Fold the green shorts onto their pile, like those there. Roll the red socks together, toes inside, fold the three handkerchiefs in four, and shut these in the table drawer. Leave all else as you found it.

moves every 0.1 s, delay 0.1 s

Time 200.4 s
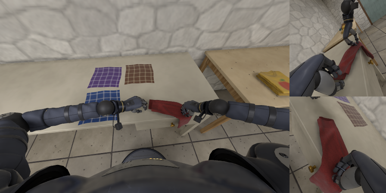C554 R563643319505599491445510583004t515538624i521557625m504556625r488553622l472555610e633557262 L495631321538591517417542463013t515467624i521440625m504440625r488440622l472438609e381584282 E495555

Lt500498500i500501500m500501500
L500500500t500496499i500502500m500501500
Lt500503501i500498501m500499501
Lm500499500
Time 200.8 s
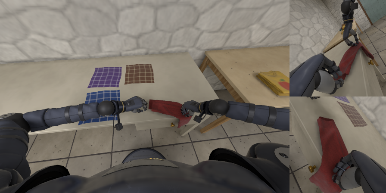C554 R563643319506599491445510583004t515538624i521557625m504556625r488553622l472555610e633557262 L495631321539591518418542462007t515463624i521442625m504441625r488440622l472438609e381584282 E495555

L505501504499501503500i500499500
L515504510496501508500t500501500
L523506514494500512500
L525506514494500513500
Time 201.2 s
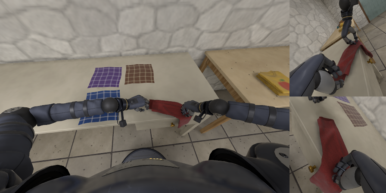C554 R563643319506599491445511583004t515538624i521557625m504556625r488553622l472555610e633557262 L500632325529595513414532461010t515466624i521441625m504441625r488440622l472438609e388582291 E495555

L525506514494500513500t500499500m500501500l500501500
L524506514494500514500
L524506515494500514500t500497500i500502500r500501500
L525506515494500513500t500499500i500501500
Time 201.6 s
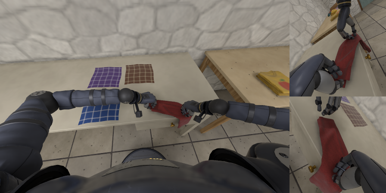C554 R563643319506599491445511583004t515538624i521557625m504556625r488553622l472555610e633557262 L510635331509600504409510459009t515464624i521441625m504441625r488441622l472439609e406577306 E495555

L519508511496500510500
L509511505t500501500e517498507
L501513501
L499511500
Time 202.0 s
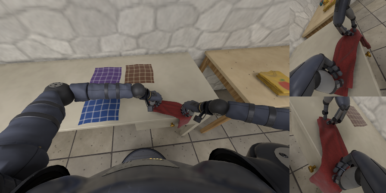C554 R563643319506599491445510583004t515538624i521557625m504556625r488553622l472555610e633557262 L515640333500600500409500459008t515464624i521442625m504442625r488441622l472439609e415576310 E495555

R499497501 L499508500
R497489503 L500506500
R493486506 L500504500
R489489510t500497501m500502500r500506500l500505500
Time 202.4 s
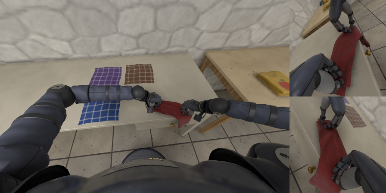C554 R562640320506599491446511583004t515538624i521558625m504557625r488553622l472555610e633557262 L515643333500600500409500459008t515465624i521442625m504442625r488441622l472439609e415578310 E495555

R486495515
R484501518m500501500l500505500
R487506514t500499500e493507521
R494509506e495505512
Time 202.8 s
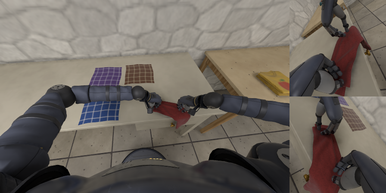C554 R556640326506599491445511583008t515536625i521558625m504558625r488559622l472561610e630560270 L515643333500600500409500459008t515465624i521442625m504442625r488441622l472439609e415578309 E495555

R499509501e498504504
R500507499
R499504501 L499500501
R498502504 L498500504
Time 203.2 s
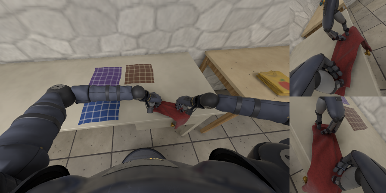C554 R555642327506599491445511583008t515535625i521558625m504558625r488559622l472561610e630561272 L515643333500600500409500459008t515464624i521442625m504442625r488441622l472439609e415578310 E495555

R497501506 L497500506
R497500506i500501501 L496500506
R497500505 L497500505
R497500506 L497501505
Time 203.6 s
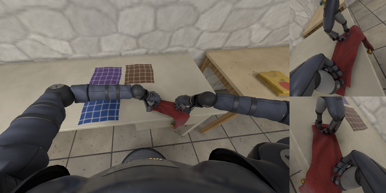C554 R554642329506599491445511583008t515535625i521558625m504558625r488559622l472561610e629562274 L513643336500600500409500459008t515464624i521442625m504442625r488441622l472439609e414577310 E495555

R497500506 L497501506
R497500506 L497500506
R496500506 L497500506
R496500506 L496500506
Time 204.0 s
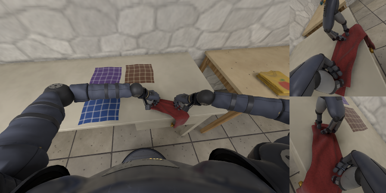C554 R553642332506599491445511583008t515535625i521558625m504558625r488559622l472561610e628563277 L512643338500600500409500459008t515464624i521442625m504442625r488441622l472439609e414576310 E495555

R497500506i500502500 L496500505
R497500505 L497500505
R497500505 L497500506
R497500506 L497500506
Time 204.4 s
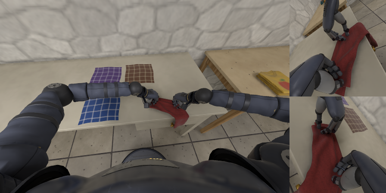C554 R551642334506599491445511583008t515535625i521559625m504558625r488559622l472561610e627564279 L511643341500600500409500459008t515464624i521442625m504442625r488441622l472439609e413576310 E495555

R497500506 L497500506
R497500506 L497500506
R497500504 L498500504
L499500502
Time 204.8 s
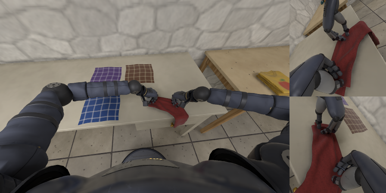C554 R550642337506599491445511583008t515535625i521559625m504558625r488559622l472561610e625565281 L510643343500600500409500459008t515464624i521442625m504442625r488441622l472439609e413575310 E495555

hold
hold
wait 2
Ri500500501
hold
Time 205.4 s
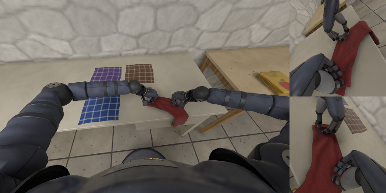C554 R550642337506599491445511583008t515535624i521559626m504558625r488559622l472561610e625565281 L510643343500600500409500459008t515464624i521442625m504442625r488441622l472439609e413575310 E495555

hold
R500501500 L500501500
R500502501 L499502500
R499502503i501501500 L498501502
R498501505 L497501505
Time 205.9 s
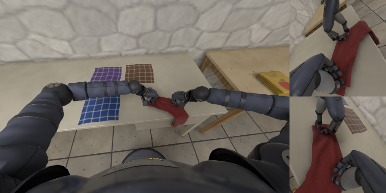C554 R550643337506599491445510583008t515535625i521557626m504558625r488559622l472561610e625565281 L509643343500600500409500459008t515464624i521442625m504442625r488441622l472439609e413575310 E495555

R497501506i501502500 L497501507
R497501506 L498501507t499501500i500499500
R497501506i500503500 L497501506e501495502
R497501506 L497500506e501495502
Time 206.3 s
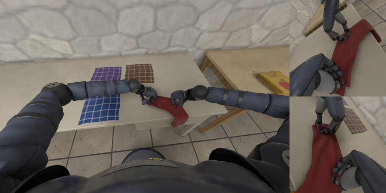C554 R549643339506599491445511583007t515535625i522557625m504558625r488559622l472561610e624566283 L508643346500600500409500459008t515465624i521442625m504442625r488441622l472439609e413574310 E495555

R498501507m500501500 L497501506
R498500507i499503501 L498501506
R497500506 L497501506
R497501506i500503501 L497501506m501500501
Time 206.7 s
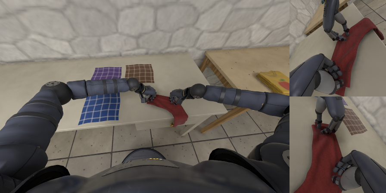C554 R548643342506599491445511583008t515535625i521558625m504558625r488559622l472561610e623566285 L507643348500600500409500459009t515465624i521442625m504442625r488441622l472439609e413574311 E495555

R497501506 L497501506
R497501506 L497501506
R497501506i500503501 L497501507t500500501m500499500
R497501507 L497501507
